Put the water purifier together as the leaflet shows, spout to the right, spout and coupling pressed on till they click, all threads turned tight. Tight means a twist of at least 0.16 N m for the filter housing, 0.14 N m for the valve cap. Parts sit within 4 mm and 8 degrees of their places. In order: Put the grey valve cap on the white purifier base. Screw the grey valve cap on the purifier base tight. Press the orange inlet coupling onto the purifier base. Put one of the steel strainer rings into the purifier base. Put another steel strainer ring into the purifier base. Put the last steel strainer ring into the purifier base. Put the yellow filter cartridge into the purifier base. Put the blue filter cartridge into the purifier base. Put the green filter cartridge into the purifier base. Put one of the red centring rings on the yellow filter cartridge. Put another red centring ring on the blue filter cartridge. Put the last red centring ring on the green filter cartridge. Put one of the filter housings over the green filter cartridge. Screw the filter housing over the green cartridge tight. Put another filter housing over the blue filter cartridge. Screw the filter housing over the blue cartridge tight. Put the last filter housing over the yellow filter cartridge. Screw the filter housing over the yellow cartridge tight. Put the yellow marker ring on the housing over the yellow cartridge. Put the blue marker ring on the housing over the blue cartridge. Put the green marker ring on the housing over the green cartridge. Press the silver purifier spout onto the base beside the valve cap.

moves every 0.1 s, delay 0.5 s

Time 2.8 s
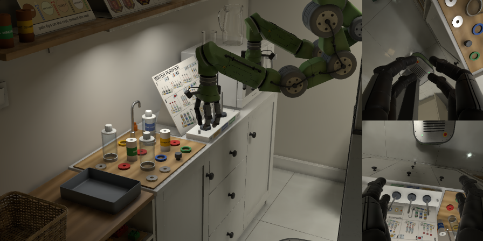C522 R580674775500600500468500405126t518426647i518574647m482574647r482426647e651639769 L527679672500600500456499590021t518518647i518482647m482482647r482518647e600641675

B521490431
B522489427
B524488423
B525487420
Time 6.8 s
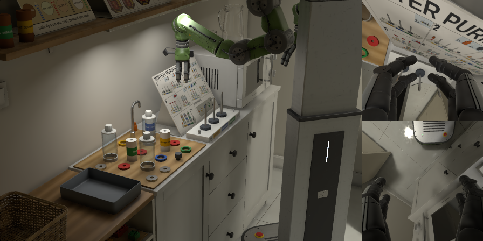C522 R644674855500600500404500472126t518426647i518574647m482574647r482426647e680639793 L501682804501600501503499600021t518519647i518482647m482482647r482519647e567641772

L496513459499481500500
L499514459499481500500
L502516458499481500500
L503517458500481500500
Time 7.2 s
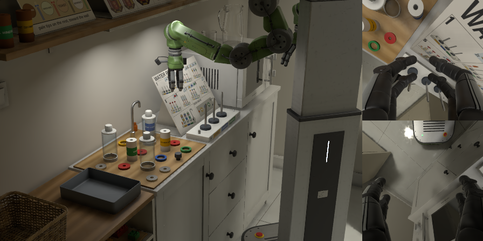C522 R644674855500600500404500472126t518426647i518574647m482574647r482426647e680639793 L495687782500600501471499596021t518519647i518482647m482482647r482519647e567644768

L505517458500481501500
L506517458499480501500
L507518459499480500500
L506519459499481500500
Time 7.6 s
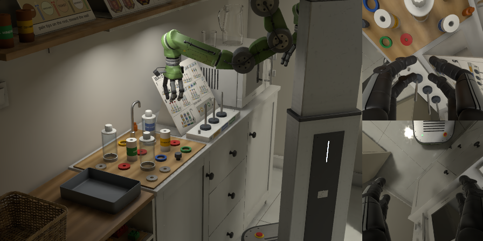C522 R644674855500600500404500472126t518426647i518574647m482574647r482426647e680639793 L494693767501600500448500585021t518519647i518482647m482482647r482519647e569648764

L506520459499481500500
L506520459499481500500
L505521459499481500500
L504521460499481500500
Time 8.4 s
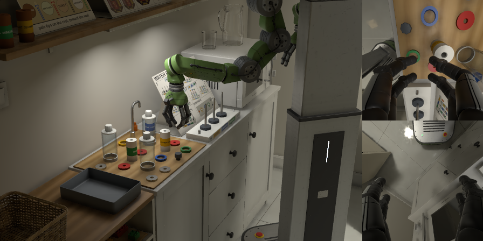C522 R644674855500600500404500472126t518426647i518574647m482574647r482426647e680639793 L499711729501600501408500539021t518519647i518482647m482482647r482519647e571656757

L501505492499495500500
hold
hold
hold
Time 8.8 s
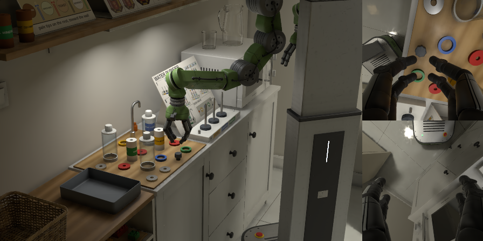C522 R644674855500600500404500472126t518426647i518574647m482574647r482426647e680639793 L500719716500600501402500518021t518519647i518482647m482482647r482519647e568658753

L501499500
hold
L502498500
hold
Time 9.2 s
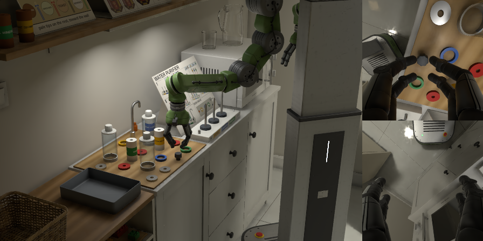C522 R644674855500600500404500472126t518426647i518574647m482574647r482426647e680639793 L500720715500600500401500515021t518519647i518482647m482482647r482519647e567658752

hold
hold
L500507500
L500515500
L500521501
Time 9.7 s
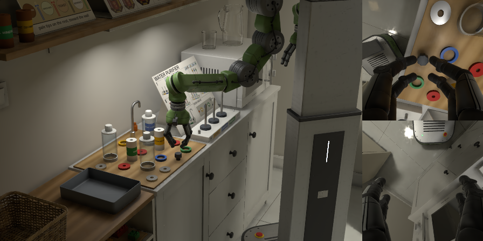C522 R644674855500600500404500472126t518426647i518574647m482574647r482426647e680639793 L501720715500600500401500515021t518519647i518482647m482482647r482519647e568658753

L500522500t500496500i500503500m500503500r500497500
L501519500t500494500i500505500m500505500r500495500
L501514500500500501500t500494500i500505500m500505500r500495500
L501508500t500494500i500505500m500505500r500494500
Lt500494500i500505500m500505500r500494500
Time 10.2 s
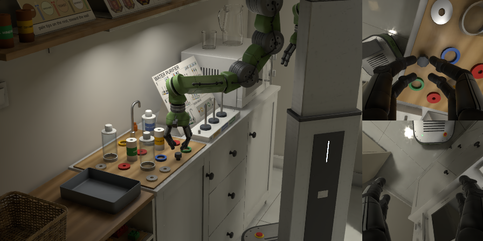C522 R644674855500600500404500472126t518426647i518574647m482574647r482426647e680639793 L500725715501600500401501515021t518519647i518482647m482482647r482519647e567659752

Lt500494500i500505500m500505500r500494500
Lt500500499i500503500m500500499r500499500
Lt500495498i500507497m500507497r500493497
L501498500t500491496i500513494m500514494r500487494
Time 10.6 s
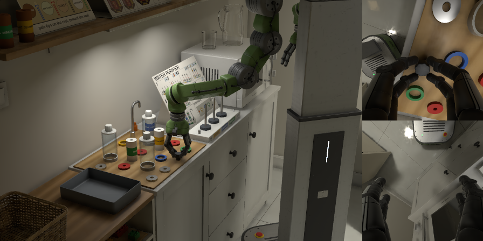C522 R644674855500600500404500472126t518426647i518574647m482574647r482426647e680639793 L500732715500600500401500515009t518512647i518487647m482487647r482513647e567660752

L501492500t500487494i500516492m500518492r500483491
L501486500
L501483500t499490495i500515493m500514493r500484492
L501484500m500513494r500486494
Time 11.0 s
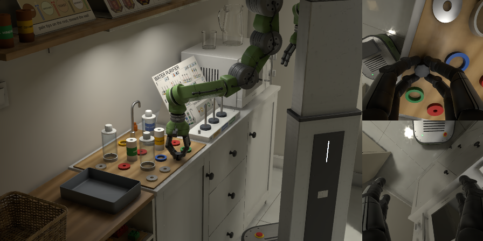C522 R644674855500600500404500472126t518426647i518574647m482574647r482426647e680639793 L500732715500600500401500515004t519509647i518489647m482488647r482511647e567661752

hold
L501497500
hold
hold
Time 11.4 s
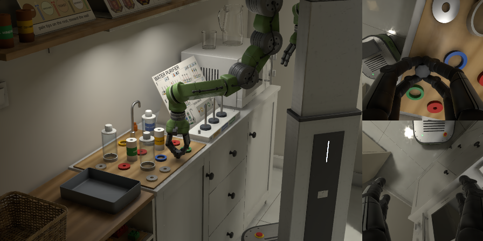C522 R644674855500600500404500472126t518426647i518574647m482574647r482426647e680639793 L500728715500600500401500515000t520505645i518492646m482494645r482507645e568660753

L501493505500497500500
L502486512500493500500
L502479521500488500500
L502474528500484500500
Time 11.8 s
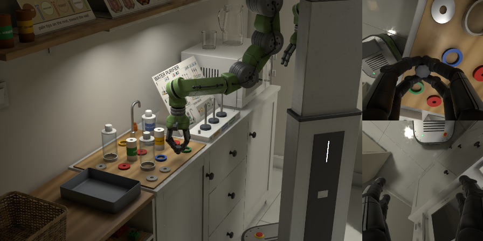C522 R644674855500600500404500472126t518426647i518574647m482574647r482426647e680639793 L500725715500600500401500515000t520505645i518492646m482494645r482507645e568659753

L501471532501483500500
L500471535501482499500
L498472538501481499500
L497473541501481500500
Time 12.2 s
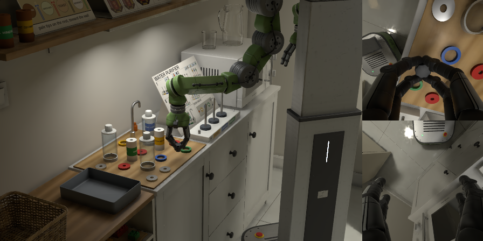C522 R644674855500600500404500472126t518426647i518574647m482574647r482426647e680639793 L501721718500600500400500508000t520505645i518492646m482494645r482507645e569659755

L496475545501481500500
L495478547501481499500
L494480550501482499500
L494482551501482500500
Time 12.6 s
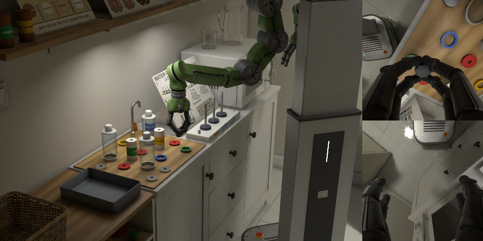C522 R644674855500600500404500472126t518426647i518574647m482574647r482426647e680639793 L500708735500600500402500478000t520505645i518492646m482494645r482507645e572658759

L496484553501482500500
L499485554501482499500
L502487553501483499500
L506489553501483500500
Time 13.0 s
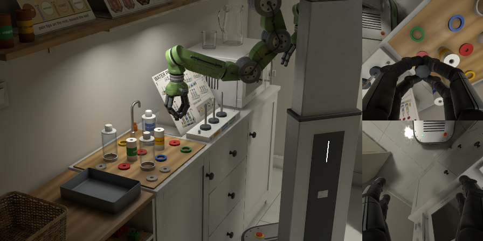C522 R644674855500600500404500472126t518426647i518574647m482574647r482426647e680639793 L498699752500600500411500455000t520505645i518492646m482494645r482507645e571656762

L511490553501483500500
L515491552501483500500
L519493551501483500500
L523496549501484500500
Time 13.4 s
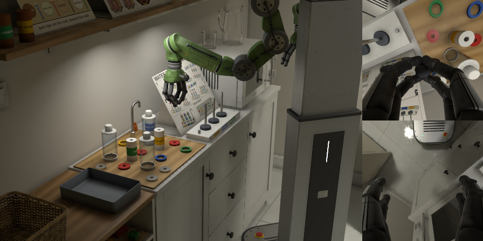C522 R644674855500600500404500472126t518426647i518574647m482574647r482426647e680639793 L496692777500600499428500431000t520505645i518492646m482494645r482507645e568654766

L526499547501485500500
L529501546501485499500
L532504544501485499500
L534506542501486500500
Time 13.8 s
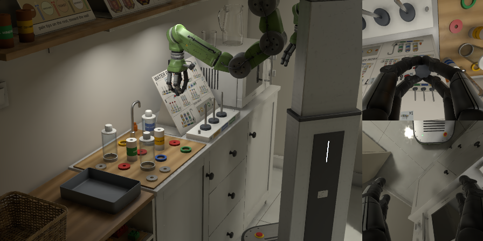C522 R644674855500600500404500472126t518426647i518574647m482574647r482426647e680639793 L501689800500600499448499415000t520505645i518492646m482494645r482507645e567654772

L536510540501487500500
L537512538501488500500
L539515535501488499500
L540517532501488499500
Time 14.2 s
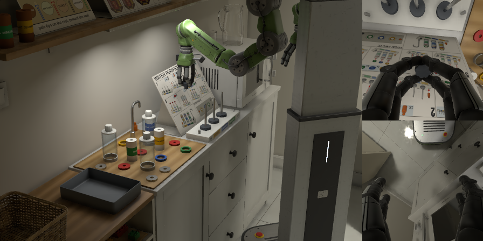C522 R644674855500600500404500472126t518426647i518574647m482574647r482426647e680639793 L511689818500600499466499406000t520505645i518492646m482494645r482507645e569654777

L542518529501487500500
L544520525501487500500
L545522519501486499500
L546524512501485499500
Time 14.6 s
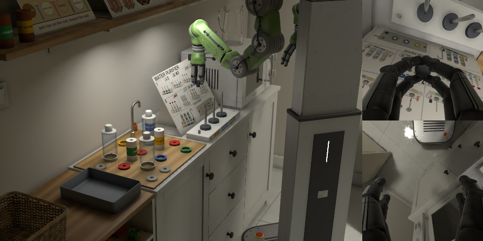C522 R644674855500600500404500472126t518426647i518574647m482574647r482426647e680639793 L526694836499600499485499401000t520505645i518492646m482494645r482507645e572660781

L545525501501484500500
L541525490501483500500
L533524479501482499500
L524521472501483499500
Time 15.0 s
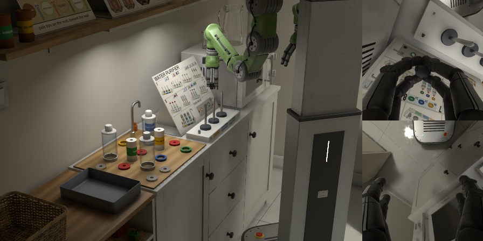C522 R644674855500600500404500472126t518426647i518574647m482574647r482426647e680639793 L546704849500600499507499400000t520505645i518492646m482494645r482507645e577665783

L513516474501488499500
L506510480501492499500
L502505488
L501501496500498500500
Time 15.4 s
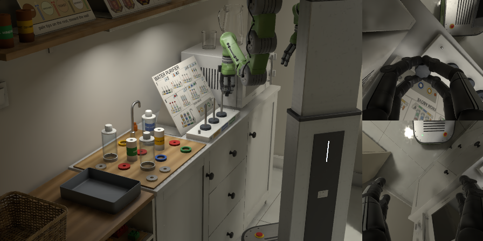C522 R645674855500600500404500472126t518426647i518574647m482574647r482426647e680639793 L563715847500600499532499405000t520505645i518492646m482494645r482507645e583669775

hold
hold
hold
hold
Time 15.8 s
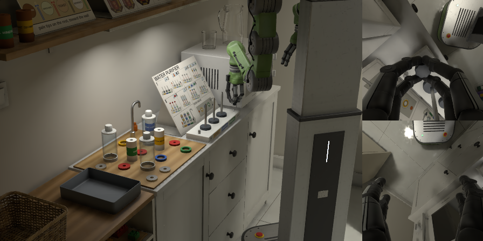C522 R645674855500600500404500472126t518426647i518574647m482574647r482426647e680639793 L567719839500600500544500410000t520505645i518492646m482494645r482507645e586670765

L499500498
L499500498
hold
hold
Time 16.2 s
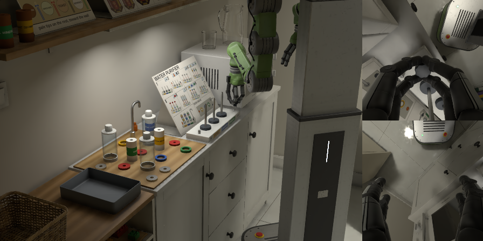C522 R645674855500600500404500472126t518426647i518574647m482574647r482426647e680639793 L568719839500600500545500411000t520505645i518492646m482494645r482507645e586670765

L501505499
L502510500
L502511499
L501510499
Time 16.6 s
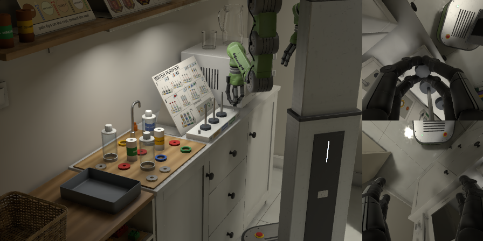C522 R645674855500600500404500472126t518426647i518574647m482574647r482426647e680639793 L567720838500600500545500411000t520505645i518492646m482494645r482507645e586670765

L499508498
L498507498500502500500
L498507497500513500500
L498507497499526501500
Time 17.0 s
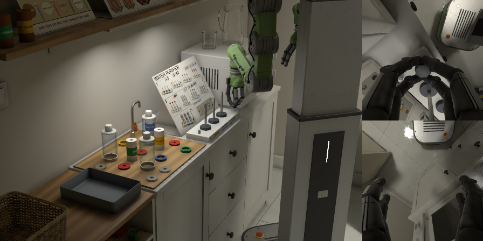C522 R645674855500600500404500472126t518426647i518574647m482574647r482426647e680639793 L568724838500600500545500411000t520505645i518492646m482494645r482507645e586670764

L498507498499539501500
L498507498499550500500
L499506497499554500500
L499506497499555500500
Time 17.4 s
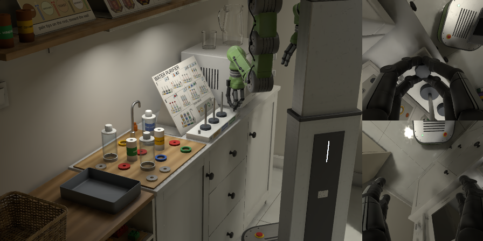C522 R645674855500600500404500472126t518426647i518574647m482574647r482426647e680639793 L567724838500600501533501406000t520505645i518492645m482494644r482507645e586670764

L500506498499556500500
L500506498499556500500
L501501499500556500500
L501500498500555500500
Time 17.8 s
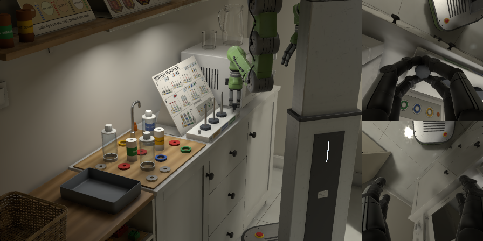C522 R645674855500600500404500472126t518426647i518574647m482574647r482426647e680639793 L567724838499600501462500407000t520505645i518492646m482495644r482507645e586670764

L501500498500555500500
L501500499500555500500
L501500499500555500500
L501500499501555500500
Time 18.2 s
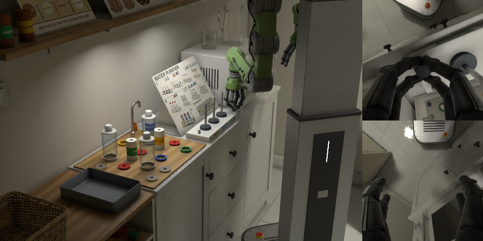C522 R644674855500600500404500472126t518426647i518574647m482574647r482426647e680639793 L567726838500600500411500455000t520505645i518492646m482495645r482507646e586670764

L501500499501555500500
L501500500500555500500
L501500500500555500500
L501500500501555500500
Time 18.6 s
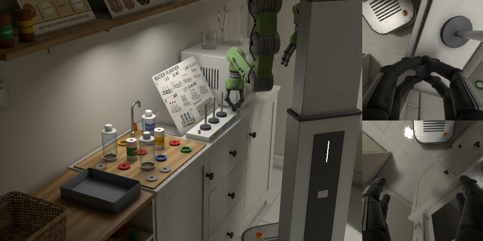C522 R645674855500600500404500472126t518426647i518574647m482574647r482426647e680639793 L567726838500600499406500534000t520505645i518492646m482495645r482508646e586669764

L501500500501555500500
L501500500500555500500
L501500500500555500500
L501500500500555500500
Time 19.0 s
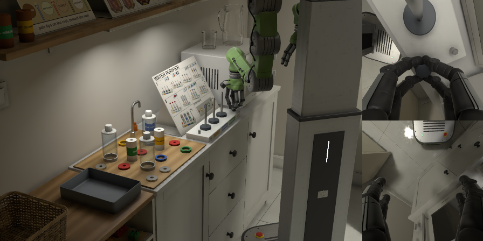C522 R644674855500600500404500472126t518426647i518574647m482574647r482426647e680639793 L567726838500600500471500596000t520505645i518492646m482495645r482507646e586669764

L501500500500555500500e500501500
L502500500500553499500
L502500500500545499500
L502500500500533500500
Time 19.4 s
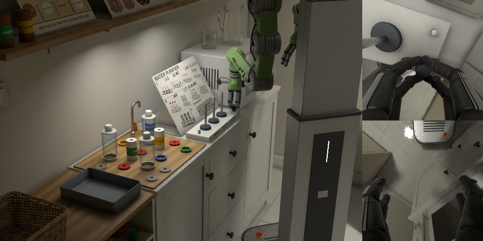C522 R644674855500600500404500472126t518426647i518574647m482574647r482426647e680639793 L567726838499600500541500591000t520505645i518492646m482495645r482507646e586668764

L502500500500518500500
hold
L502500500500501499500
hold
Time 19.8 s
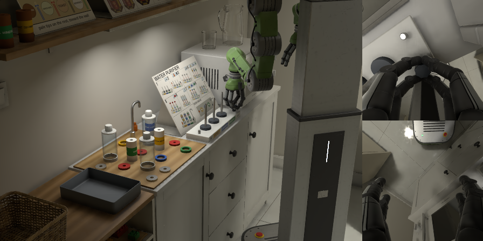C522 R644674855500600500404500472126t518426647i518574647m482574647r482426647e680639793 L567726838500600500594500533000t520504645i518491646m482494645r482507646e586668764

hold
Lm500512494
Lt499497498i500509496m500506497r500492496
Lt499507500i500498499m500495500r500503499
